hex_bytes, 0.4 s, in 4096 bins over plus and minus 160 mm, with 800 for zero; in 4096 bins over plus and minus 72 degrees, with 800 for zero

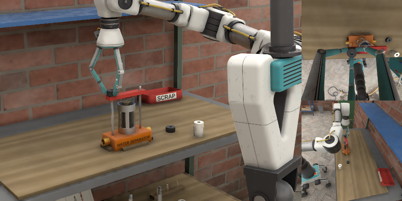R -128 431 1557, 0 100 -1, 100 0 9, 28, tips 0 -20 198, 18 10 199, -18 10 199. Base. Camera 637, 0 29 96, 100 1 0

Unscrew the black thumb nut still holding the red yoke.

8008008007FF7FF7EDCDA80077F81D8A885382F74A84582F800800800
